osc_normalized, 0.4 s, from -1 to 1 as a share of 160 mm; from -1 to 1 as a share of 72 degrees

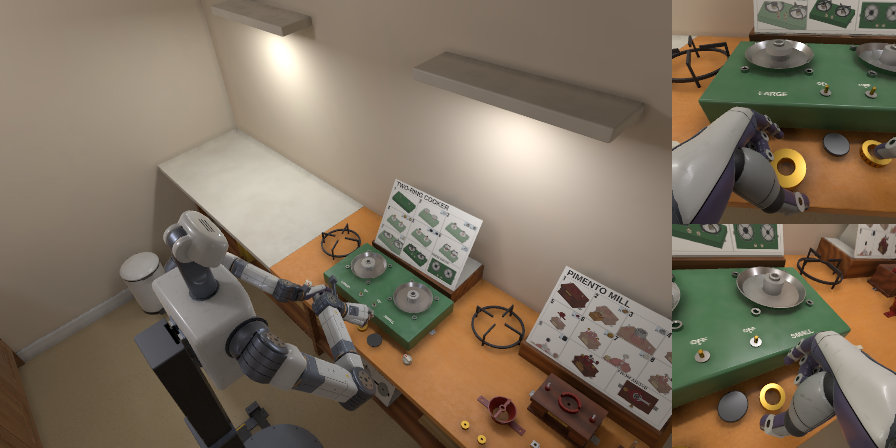R 520 -39 936, 26 27 -93, 70 -71 -1, 47, tips 15 4 125, 15 89 125, 6 43 74, -10 40 66, -22 39 59. L 487 102 900, 21 -56 -81, -94 -35 0, 52, tips 15 -1 124, 15 -93 126, 6 -44 74, -10 -40 66, -21 -40 59. Base. Camera -112 -878 2323, 43 62 -66, 76 -64 -11

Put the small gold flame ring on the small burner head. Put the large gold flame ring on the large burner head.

[0.000, -0.005, -0.182, -0.020, 0.008, -0.044, 0.01, 0.000, 0.000, 0.000, 0.000, 0.000, 0.000, 0.000, 0.000, 0.000, 0.000, 0.000, 0.000, 0.000, 0.000, 0.000, 0.000, 0.000, 0.000, 0.000, 0.000, 0.000, -0.08, 0.000, 0.000, 0.000, 0.000, 0.000, 0.000, 0.000, 0.000, 0.000, 0.000, 0.000, 0.000, 0.000, 0.000, 0.000, 0.000, 0.000, 0.000]
